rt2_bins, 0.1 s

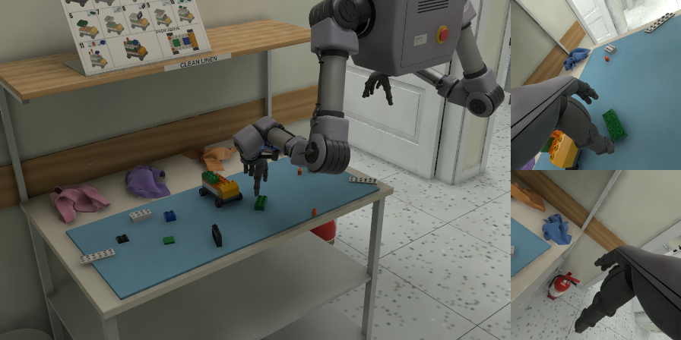R 330 -311 238, 0 0 -100, 100 0 0, 96, tips 15 -12 123, 26 105 124, 5 106 125, -16 106 122, -40 102 103. L 288 276 86, 0 0 -100, -67 74 0, 83, tips 15 2 125, 25 -96 125, 5 -96 125, -11 -40 66, -27 -38 59. Base. Camera -990 1244 935, 72 -54 -44, -60 -80 -1

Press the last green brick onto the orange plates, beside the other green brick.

0 128 128 128 128 128 128 0 128 128 128 128 128 128 128 128 128 128 128 128 128 128 128 127 127 117 128 128 127 35 128 128 128 128 128 128 128 128 128 128 128 128 128 128 128 128 128 128
